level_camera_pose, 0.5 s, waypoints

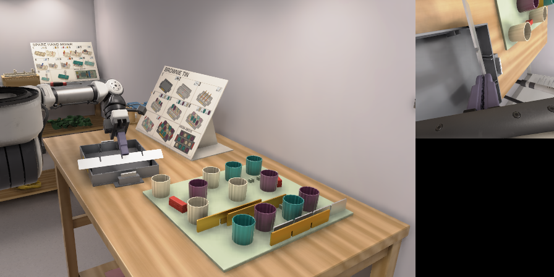R -245 401 1022, 31 71 -63, 32 -70 -64, 2. Base. Camera 467, 1 32 95, 100 -3 0
R439600505531571437532430436002 B500500500

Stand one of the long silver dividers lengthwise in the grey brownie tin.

R438591508527579445555441441000
